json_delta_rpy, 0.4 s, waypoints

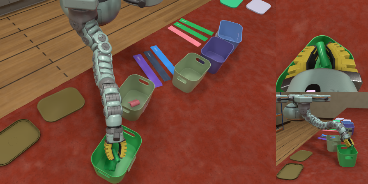R 820 199 185, 71 13 -69, 29 -95 12, 20. Camera 1215 203 1099, -63 7 -78, -1 100 10

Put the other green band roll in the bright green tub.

{"arm": {"position": {"x": -27.5, "y": 8.1, "z": -80.1}, "rotation": {"roll": -1.6, "pitch": 7.7, "yaw": -4.3}, "grip": 0.21}}
